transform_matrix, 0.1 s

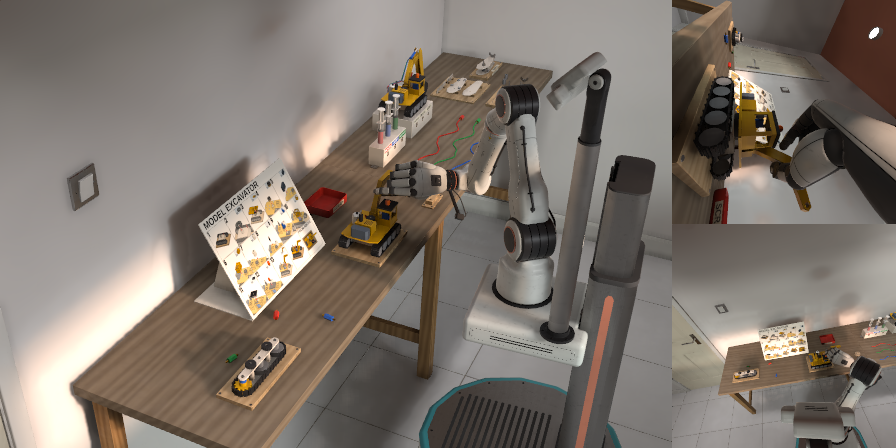R 535 -168 144, 96 9 -27, 6 85 52, 13, tips 22 42 177, 22 91 178, 9 62 98, -14 58 86, -31 57 78. Base. Camera -174 2011 1447, 31 -79 -53, -93 -37 0
matrix: -0.275 0.062 0.959 0.535 0.512 0.854 0.091 -0.168 -0.814 0.516 -0.267 0.144; gripper: 0.013; thumb: 0.022 0.042 0.177; index: 0.022 0.091 0.178; middle: 0.009 0.062 0.098; ring: -0.014 0.058 0.086; little: -0.031 0.057 0.078
base: 0.000 0.000 0.000

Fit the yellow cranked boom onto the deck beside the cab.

matrix: -0.275 0.062 0.959 0.535 0.512 0.854 0.091 -0.169 -0.814 0.516 -0.267 0.145; index: 0.021 0.090 0.178; middle: 0.009 0.062 0.101; ring: -0.014 0.057 0.093; little: -0.030 0.056 0.083
